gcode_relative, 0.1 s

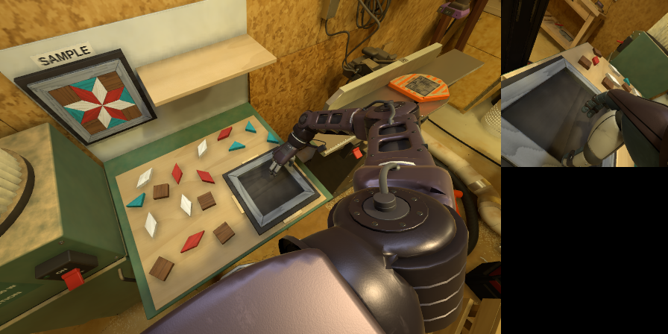R 381 -348 76, -2 0 -100, -1 100 0, 63, tips 12 1 104, 20 77 105, 5 77 105, -8 34 54, -18 33 48. Base. Head -32 58. Camera 109 -40 726, 45 -28 -85, -53 -85 0

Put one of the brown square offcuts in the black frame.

G91 G1 X5.1 Y27.5 Z-0.4 A-0.1 B0.0 C-0.3 S62.9
M100 (thumb) -0.1 1.0 0.0
